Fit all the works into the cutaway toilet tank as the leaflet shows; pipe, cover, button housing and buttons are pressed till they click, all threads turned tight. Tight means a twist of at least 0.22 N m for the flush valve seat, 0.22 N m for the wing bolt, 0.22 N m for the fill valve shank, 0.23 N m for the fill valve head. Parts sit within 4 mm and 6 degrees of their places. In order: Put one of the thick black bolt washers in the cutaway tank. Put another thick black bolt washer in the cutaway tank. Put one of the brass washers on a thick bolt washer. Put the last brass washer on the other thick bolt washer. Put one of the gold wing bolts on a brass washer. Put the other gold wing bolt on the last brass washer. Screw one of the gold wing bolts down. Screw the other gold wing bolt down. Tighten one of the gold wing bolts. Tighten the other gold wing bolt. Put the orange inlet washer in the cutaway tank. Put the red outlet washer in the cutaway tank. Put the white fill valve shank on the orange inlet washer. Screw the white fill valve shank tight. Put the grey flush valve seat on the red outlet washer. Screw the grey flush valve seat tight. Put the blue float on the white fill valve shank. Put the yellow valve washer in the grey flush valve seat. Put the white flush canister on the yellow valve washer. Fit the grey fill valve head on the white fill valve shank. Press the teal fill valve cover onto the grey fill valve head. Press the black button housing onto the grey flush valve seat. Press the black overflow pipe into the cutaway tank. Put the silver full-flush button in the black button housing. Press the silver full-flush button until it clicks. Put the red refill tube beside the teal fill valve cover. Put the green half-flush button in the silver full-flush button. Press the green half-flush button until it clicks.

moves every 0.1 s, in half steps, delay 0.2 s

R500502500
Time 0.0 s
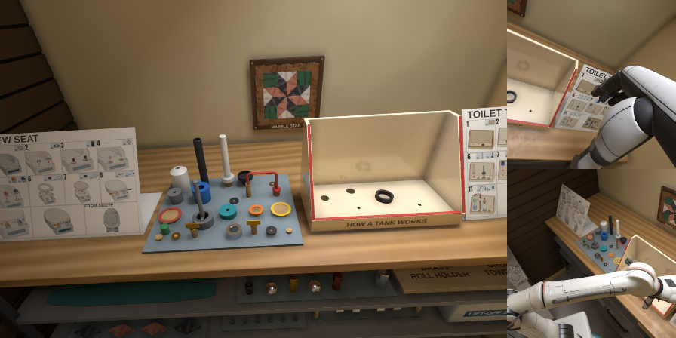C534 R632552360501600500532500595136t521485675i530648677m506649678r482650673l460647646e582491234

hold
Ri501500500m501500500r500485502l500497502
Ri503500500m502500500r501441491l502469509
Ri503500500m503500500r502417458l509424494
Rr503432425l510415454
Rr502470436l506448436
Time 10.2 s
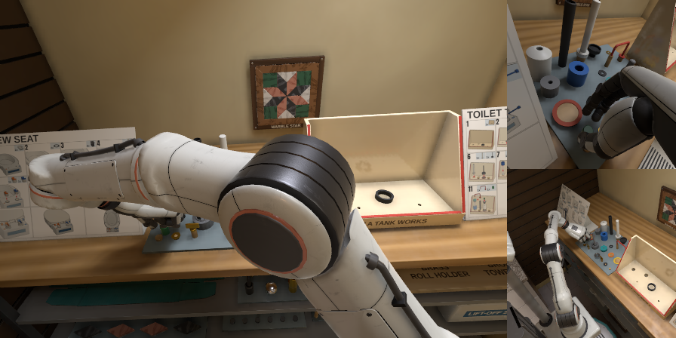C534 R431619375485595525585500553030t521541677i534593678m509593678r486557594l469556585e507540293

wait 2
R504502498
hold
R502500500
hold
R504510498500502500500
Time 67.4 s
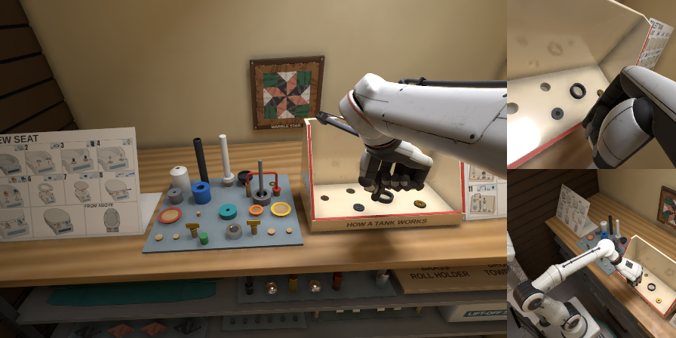C534 R566600375500600497579502561000t530563614i524568677m509562605r486557594l469555584e557525251

R424436532491476507500
R424436532491476507500
R425436534491474507500
R423438536491474509500
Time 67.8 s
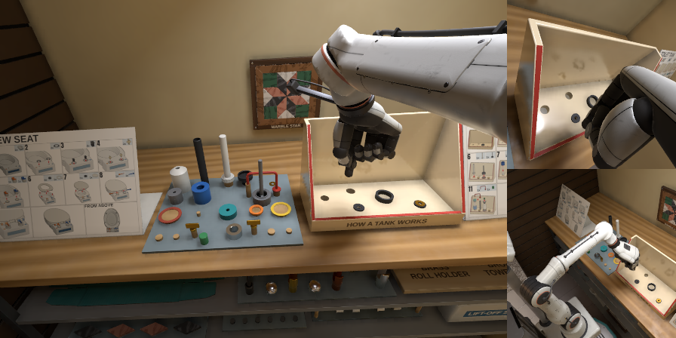C534 R549585381498600491568508573000t530563614i525567676m509562605r486557594l469555584e557523260

R421444539491474509500
R417452545491472507500
R416466549491472507500
R412484555491472509500
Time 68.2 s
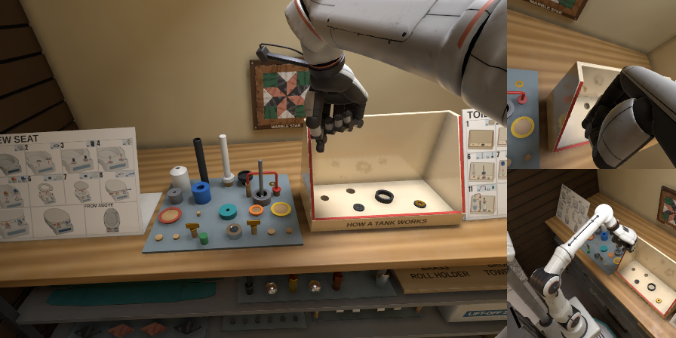C534 R532572389497598483552516584000t530563614i525567676m509562605r486557594l469555584e554522274

R413500559491472509500
R419520563491474509500
R429540566493474509500
R443560565493474509500
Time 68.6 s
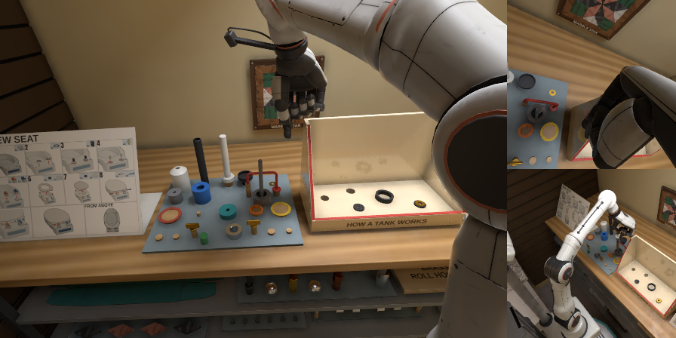C534 R513571401497597474534525591000t530563614i525567676m509562605r486557594l469555584e546525293

R459576564493476509500
R477588558493478509500
R494592553495480506500
R508596548497480506500
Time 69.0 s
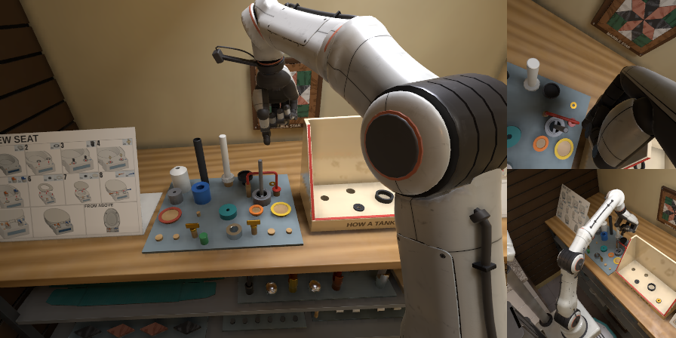C534 R504586414499594467515533593000t530563614i525567676m509562605r486557594l469555584e540532309

R516600543497482506500
R521602538497486506500
R523600534499488506500
R524592526500492504500
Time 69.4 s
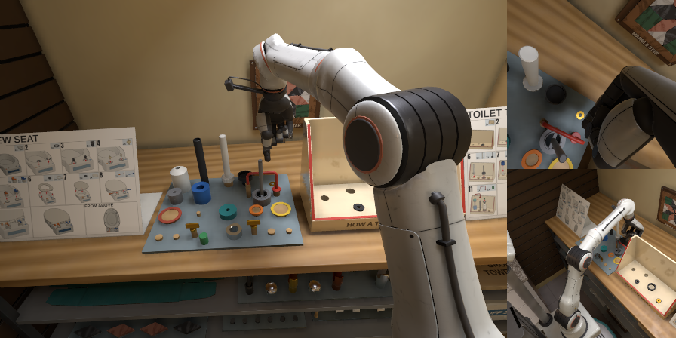C534 R506606423501592462501538592000t530563614i525567676m509562605r486557594l469555584e540537318

R517574517
R513546509
R506522503
hold
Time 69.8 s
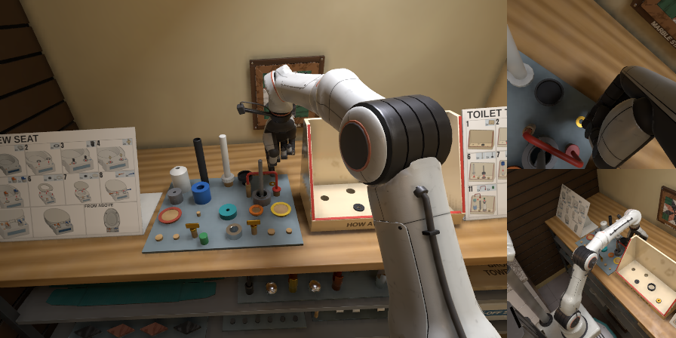C534 R509622428501592461496539592000t530563614i525567676m509562605r486557594l469555584e541540323

hold
R502500498
R502502498
R502506498
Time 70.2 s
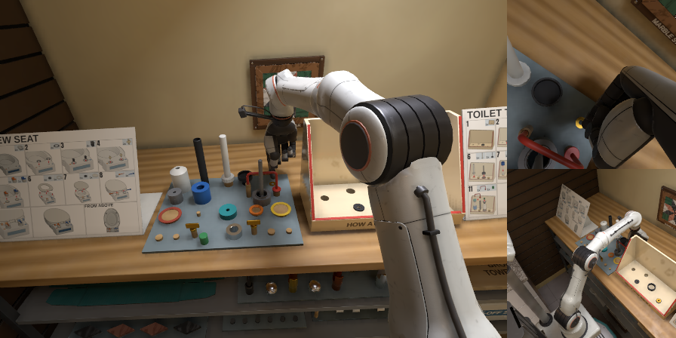C534 R509622428501592462497538592000t530563614i525567676m509562605r486557594l469555584e541540322

R502510498
R502510498500500498500
R502510500
R502510500
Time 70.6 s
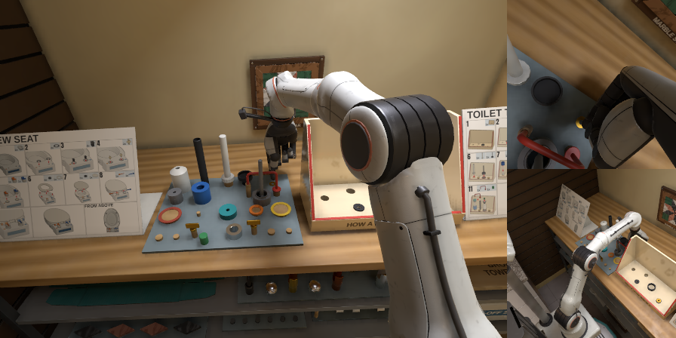C534 R510624428501592462497538592000t530563614i525567676m509562605r486557594l469555584e541540322

R502510498
R502510498
R500510498
R500510498
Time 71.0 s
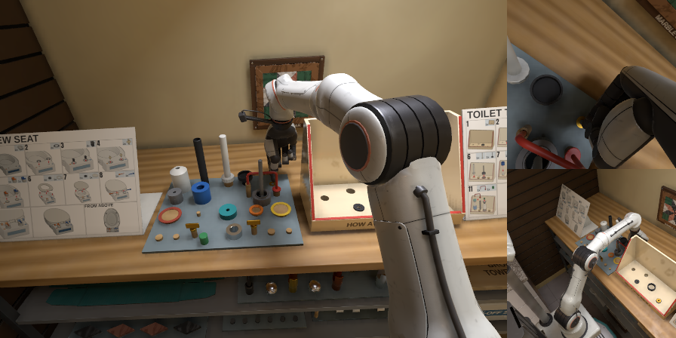C534 R510626428502592462497538592000t530563614i525567676m509562605r486557594l469555584e541540323

R500510498
R502510500
R500500498
R500500498i499504501
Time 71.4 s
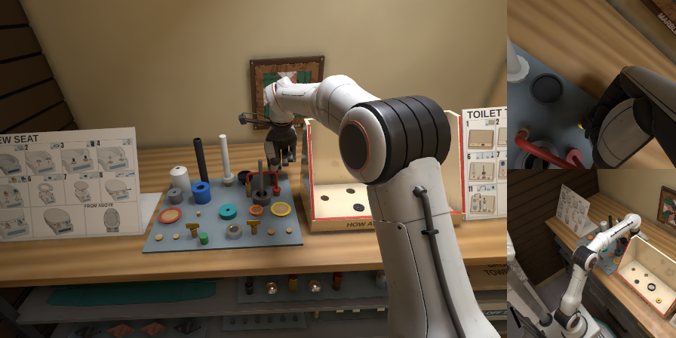C534 R510627428502592462497538592000t530563614i525565676m509562605r486557594l469555584e541540323

hold
Ri500502501
Ri499503501
hold
R502502498i499503501
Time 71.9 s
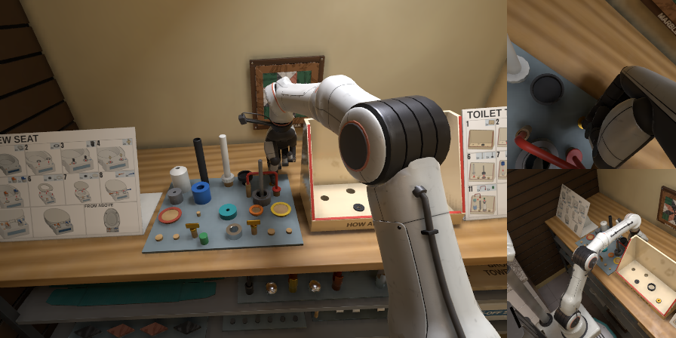C534 R510627428502592462497538592000t530563614i525566676m509562605r486557594l469555584e541540323

R502504498
hold
R502506502i499504501
R505506508
R507504515
R506502524i499506502
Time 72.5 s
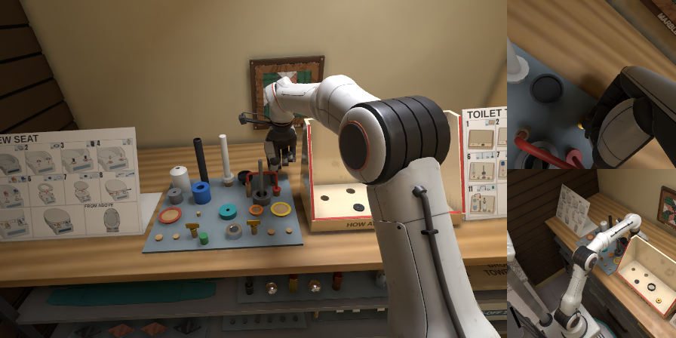C534 R510627429502592462497538592000t530563614i525565676m509562605r486557594l469555584e541541324

R504504524
R504504520i499507502
R503504512
R502504506i499507502
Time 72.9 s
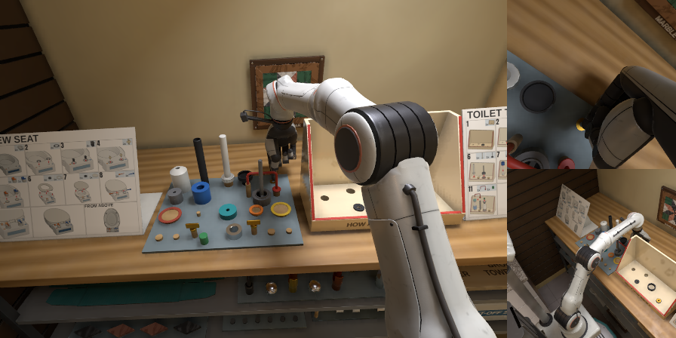C534 R510627433502592462497538592000t530563614i525566676m509562605r486557594l469555584e540544328

hold
Ri498508503
hold
R500500498i499508502
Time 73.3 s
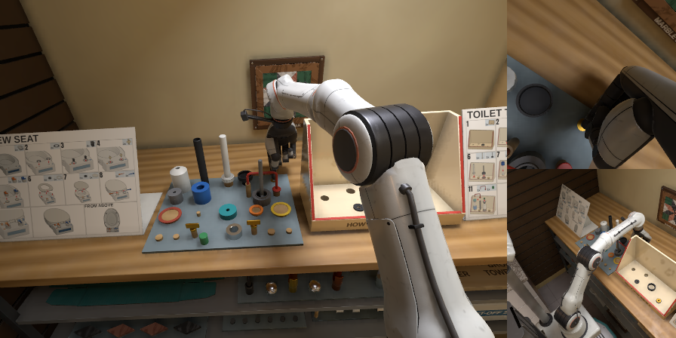C534 R510627434502592462497538592000t530563614i525567677m509562605r486557594l469555584e540545328

R502492498i499506502
R502476500
R500460502506500500500i500501501
R494450504516498501500i501496499
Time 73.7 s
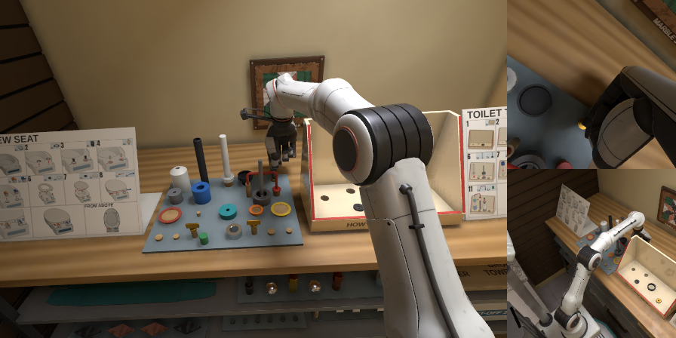C534 R511625434502592462497538592000t530563614i523574678m509562605r486557594l469555584e540545328

R493456511524498502500i501494498
R496468522528498502500
R499480532530496502500
R499484538534496503500
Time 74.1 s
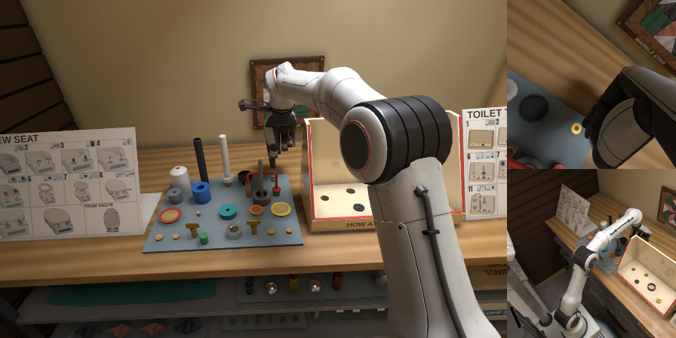C534 R509615438501597477496523597000t530563614i525566676m509562605r486557594l469555584e541539321

R499484536530498504500
R501482532524498502500
R500486522516498503500
hold
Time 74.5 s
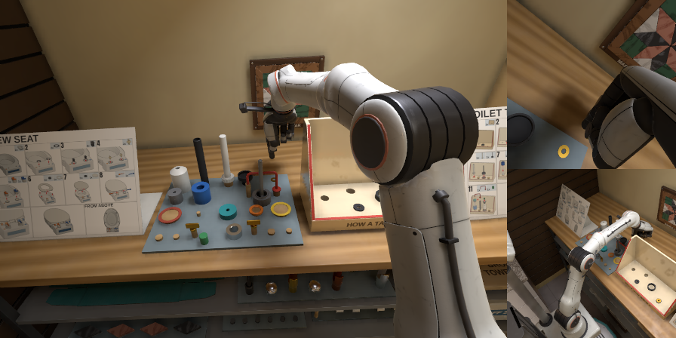C534 R509611447500600497493503600000t530563614i525566676m509562605r486557594l469555584e542536317

hold
hold
hold
hold
hold
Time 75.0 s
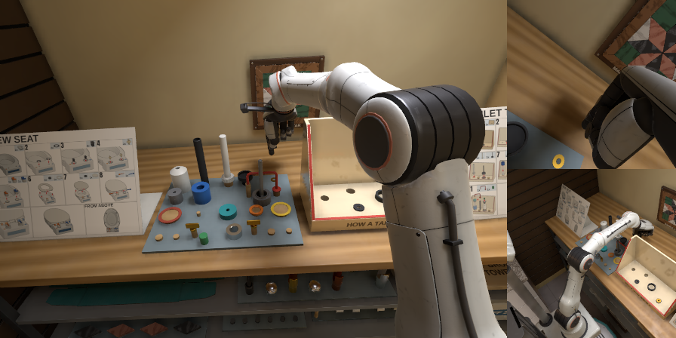C534 R509611448499600500492500600000t530563614i525566676m509562605r486557594l469555584e543535316

R502500498
hold
R502500498
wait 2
Ri499503501
Rt500502510i498516505
Rt496487543i496541507
Rt493452561i495558504
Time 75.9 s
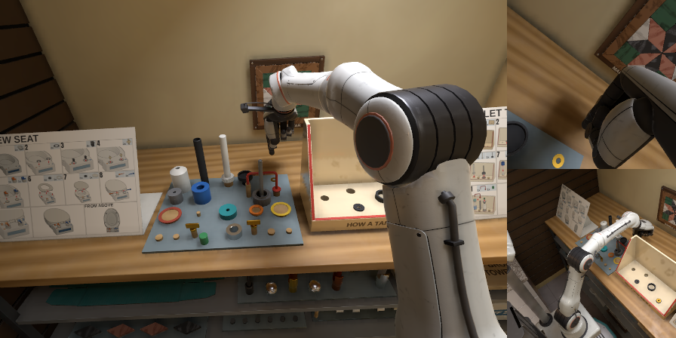C534 R509611448499600500492500600000t530563616i524570678m509562605r486557594l469555584e543535316

Rt492427546i499564496l501500500
Rt496440517i501543493
Rt498467499l501500500
Rt499488497
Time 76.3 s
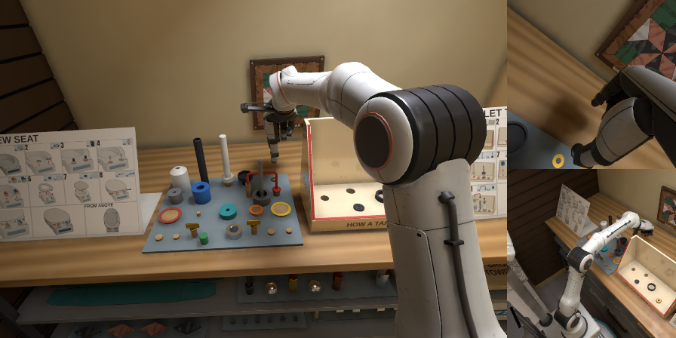C534 R509611448499600500492500600084t522496678i521643678m509562605r486557594l469555584e543535316

hold
hold
hold
hold
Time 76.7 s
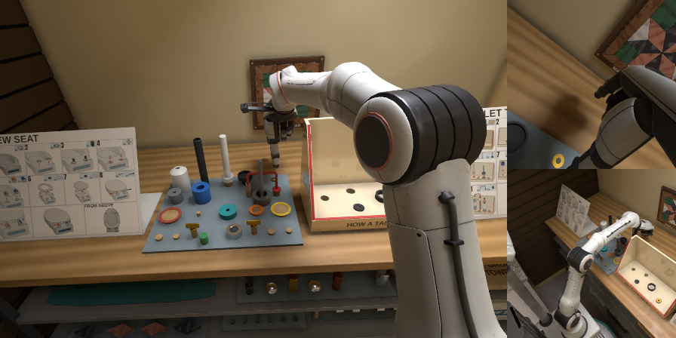C534 R509611448499600500492500600099t521485675i522649676m509562605r486557594l470555584e543535316

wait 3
Rt501509502i500491502
R502502496t501514502i500485502
Rt500516501i499484501
R502500496502502500500t500512500i500488500
R500500496t500511500i500489500
R500502496500502500500t500512500i500488500
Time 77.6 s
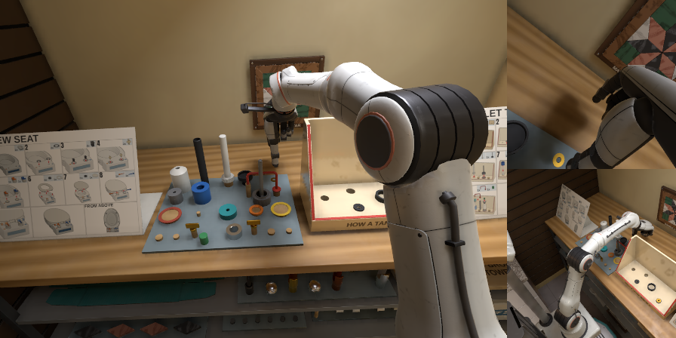C534 R509611448499600501492499600075t522501677i521631678m509562605r486557594l470555584e543535315

R500502496t500512500i500488500
R501502494t500510500i500488495
R501500494500502500500t500509497i500488487
R502502496t500509491i502488480
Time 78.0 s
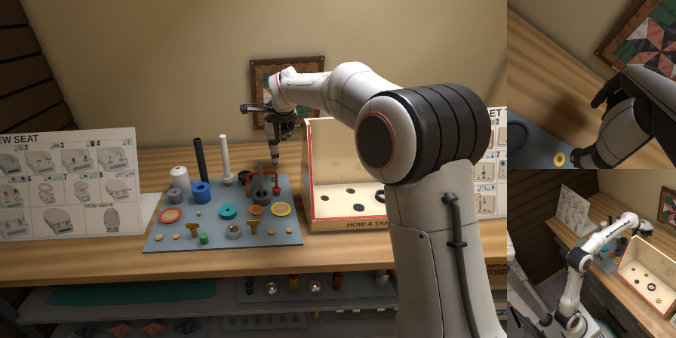C534 R509611447500600501494499600053t522515677i521616678m509562605r486557594l470555584e543535314

R500502494500502500500t500510483i502490484
R501502494500502500500i502490492
R501502494500502498500t500503491i501490498
R501502494500504500500t502507493i501495500
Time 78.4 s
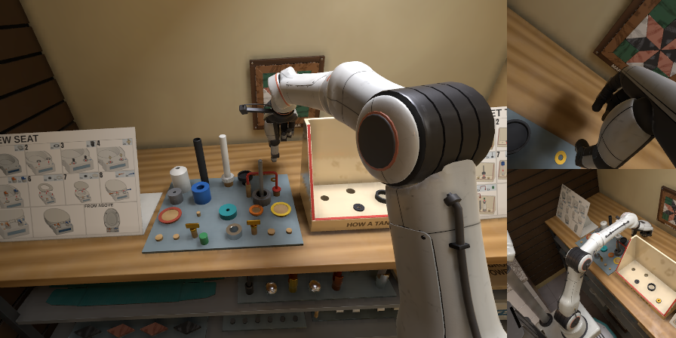C534 R509611446499600501495499600031t522528664i523599657m509562605r486557594l470555584e543534314

R500502494500504500500t502511495i500495500
R501502494t502510497i500496500
R501502494500504500500t501507499
R501502494t500502500
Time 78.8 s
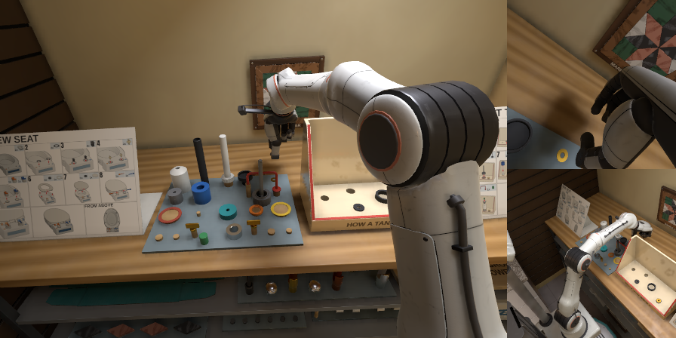C534 R509611445500600501498499600018t524538655i524592657m509562605r486557594l470555584e543534313

R501504492500504500500t500501500i500499500
R501506492500504500500t500502500
R499504492500504500500t500500499i500498499
R499504492500506500500t501502499i501496498m500500497r500501497l501501497
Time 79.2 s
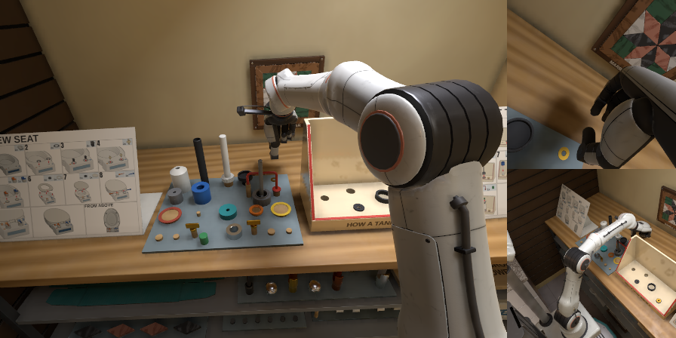C534 R509612444500600501500499600012t524542655i525590657m509562605r486557594l470555584e543533312

R499504490500506498500t501500500i500499500m500500501r500501500l501500500
R501506490500506498500t500502500i500498500m500500499r500500499l500500499
R501506492500506500500t500501501i500501501m500500502r500500501l500499502
R501506492500506500500i500501500r500500501l500500501
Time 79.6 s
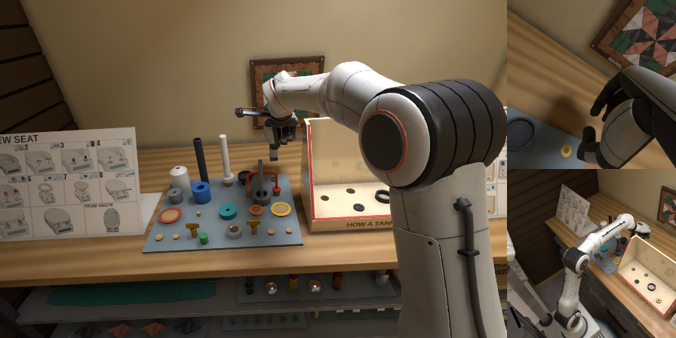C534 R509612442500600501505499600010t525543654i525588656m509561604r486557593l470556583e542532310

R499504492500506500500
R499506490500506500500
R501508490500508500500
R501508490500508500500
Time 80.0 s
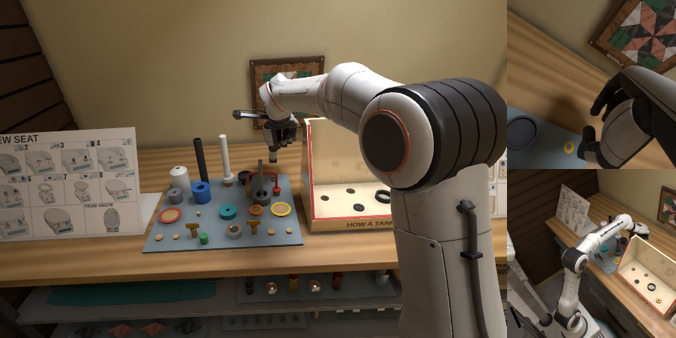C534 R509613441500600501509499600010t525544655i525589656m509561605r486557594l470556585e542532309

R499508490500508500500
R499510490500510500500
R501512490500510498500
R503514490500510498500
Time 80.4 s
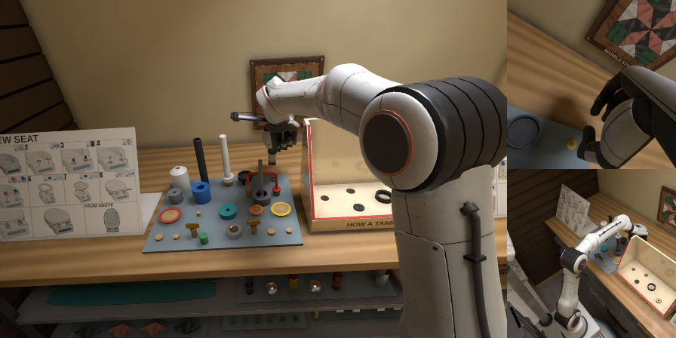C534 R509615439500600501516499599010t525544655i525589656m509561605r486557594l470556585e541532308

R503514490500512500500
R503518488500514500500
R501522486498516498500
R501528484498518498500
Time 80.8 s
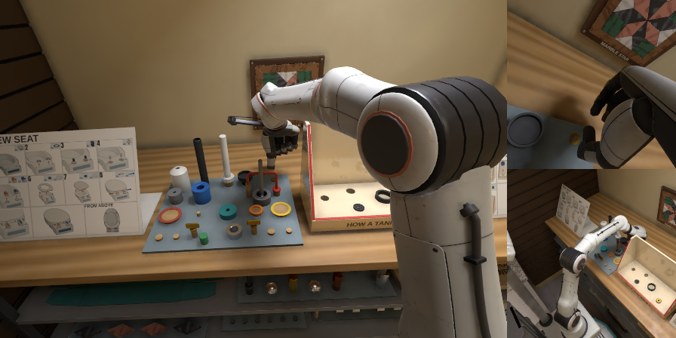C534 R509618437500600502524498597010t525544655i525589656m509561605r486557594l470556585e541531308

R501534486500516500500
R501538488500512500500
R499526492
hold
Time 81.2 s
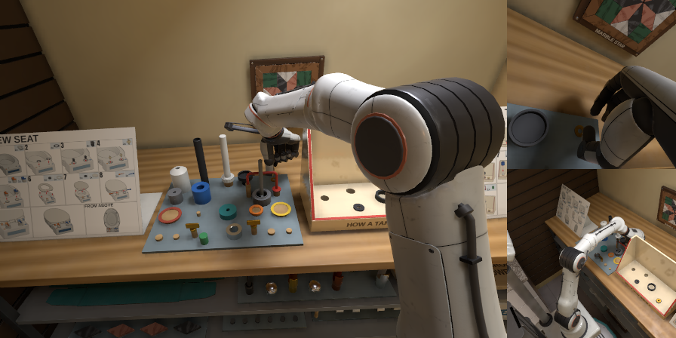C534 R509624434500600501536499593010t525544655i525589656m509561605r486557594l470556585e539532308

hold
R502514500
R504528498
R504530498
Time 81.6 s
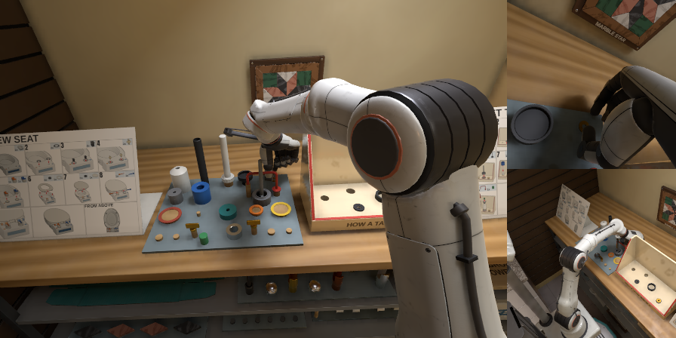C534 R509626433501600501537499593010t525544655i525589656m509561605r486557594l470556585e539532309

R502520498
R500514500
R500510500
R500506498
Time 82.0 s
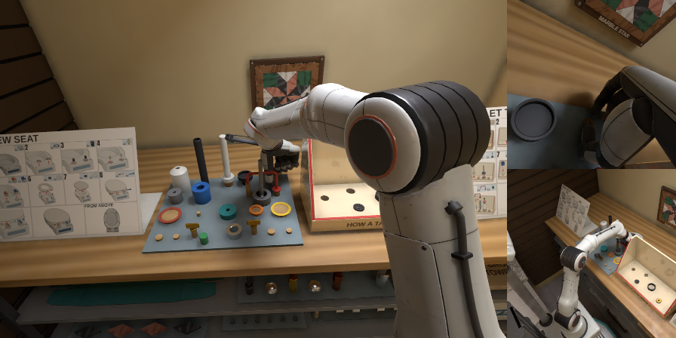C534 R510631433501600501537499593010t525544655i525589656m509561605r486557594l470556585e538533310

hold
hold
R502502500
Rt500503500i500497500
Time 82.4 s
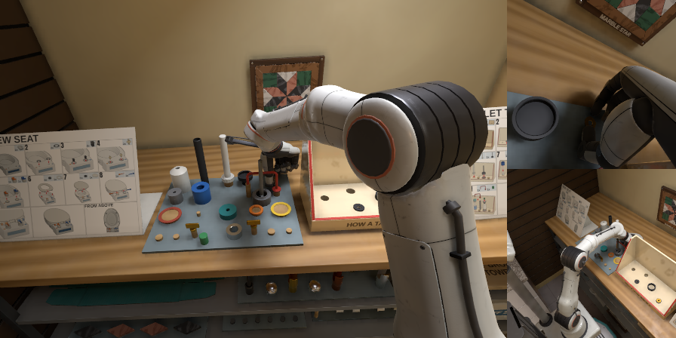C534 R510632433501600501537499593010t525544655i525589656m509561605r486557594l470556585e538533310

Rt500505500i500495500
hold
Rt500503500i501495500
Rt500498499i500499499
R500504498t500501498i500497498m500500498r500500498l500500498
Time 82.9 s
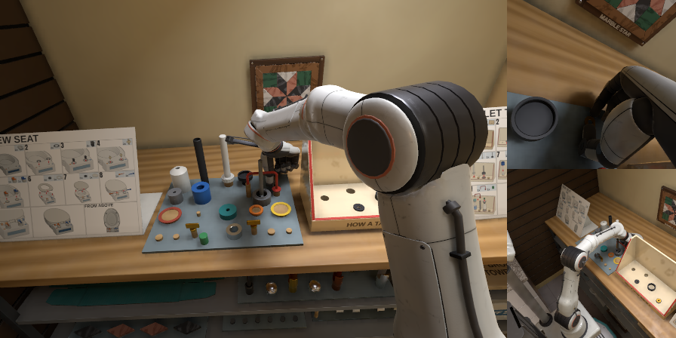C534 R510632433501600501537499593004t525548655i525586657m509561605r486557594l470556585e538533310

Rt500502498i500497498m500499495r500500496l501500496
R500504498t500504499r500500496l501501496
Rm500500495r500500496l501501496
Rm500500495r500500496l501501497
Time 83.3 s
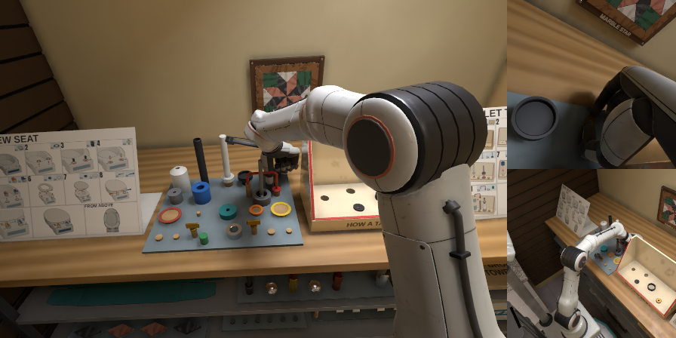C534 R510632433501600501537499593004t524547654i525585656m509561601r486557590l470556581e538533310

Rr500500496l500501497
R502506500t501503499m500500496r500501496l500501497
hold
Rm500501497r499501497l500501497
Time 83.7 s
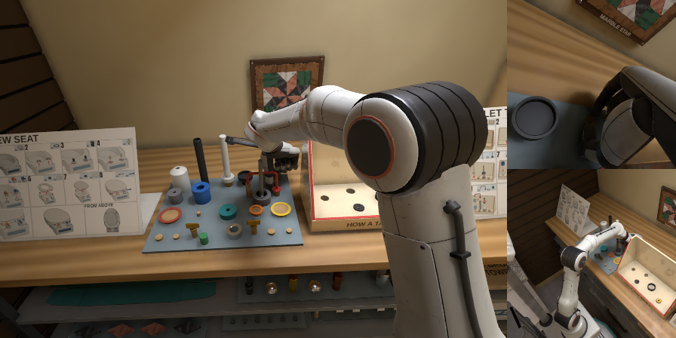C534 R510632433501600501537499593004t524547654i525585656m509561596r486557585l470557577e538533310

hold
Rm500502498r499502498
hold
R500500500
R500494498
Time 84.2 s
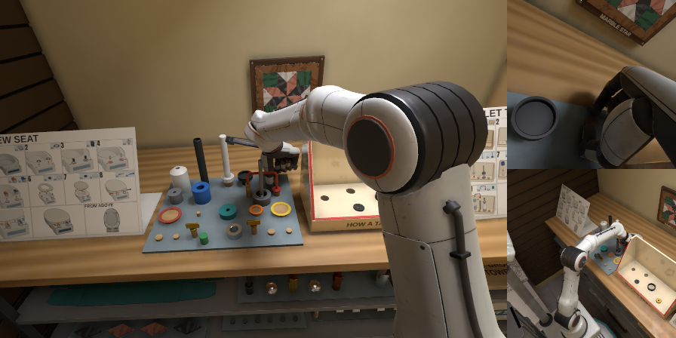C534 R510632433501600501537499593005t524547654i525585656m509563592r486559582l469559574e538533310

R500488498
R502478498
R502468500500496500500
R502440498500490500500
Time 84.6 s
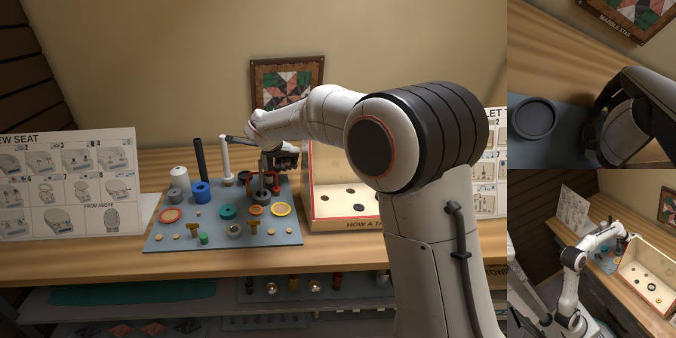C534 R509631433501600501537499593006t525547655i525586656m509563592r486560582l469559574e539533309

R502414496500482502500
R503398492500476502500
R507396489500472500500
R511394485500470500500
